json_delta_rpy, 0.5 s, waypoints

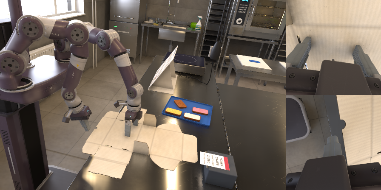R 296 -46 19, 30 17 -94, 95 1 30, 0. L 509 34 15, -1 1 -100, -12 -99 -1, 93. Base. Camera 725 -863 691, -17 87 -46, 97 24 9

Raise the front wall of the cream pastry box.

{"right": {"position": {"x": 8.7, "y": -2.0, "z": -23.9}, "rotation": {"roll": 2.7, "pitch": -7.6, "yaw": 1.6}}, "left": {"position": {"x": 0.2, "y": 0.8, "z": -6.8}, "rotation": {"roll": 1.3, "pitch": -0.1, "yaw": 0.3}, "grip": 1.00}, "base": {"forward": 0.1, "left": -0.1, "turn_left": 0.0}}
